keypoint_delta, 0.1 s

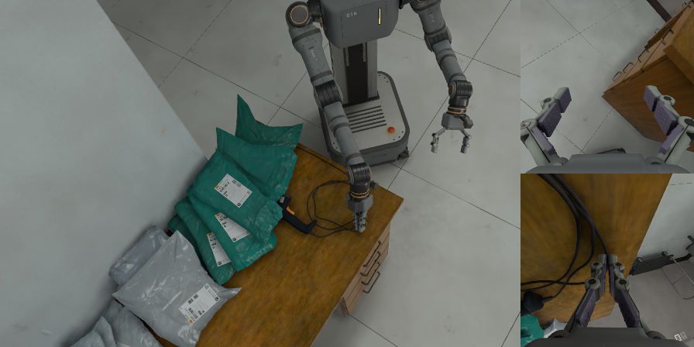R -3 1702 561, -5 86 -50, 78 -28 -57, 2. L 337 1721 824, -21 65 -73, -92 -38 -7, 106. Camera 2492, -19 89 42, 98 21 0

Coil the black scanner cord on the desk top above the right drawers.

R500500501503499497496502502 L500500500500500500500500500
